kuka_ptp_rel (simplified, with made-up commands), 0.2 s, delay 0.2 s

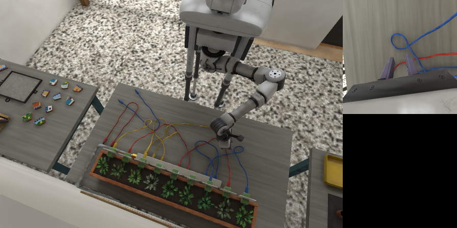R joints -77 107 94 117 94 98 -137, 639 230 57, -6 43 -90, 99 14 0, 30. Torso joints 596. Base. Camera 1095 82 1169, -43 -18 -89, -33 94 -3

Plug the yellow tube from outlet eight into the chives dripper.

PTP_REL {A1 -0.05, A2 -0.07, A3 0.06, A4 -0.12, A5 0.05, A6 -0.08, A7 0.17}
SET_base({forward -8.6, left -17.5, turn_left 0.00})
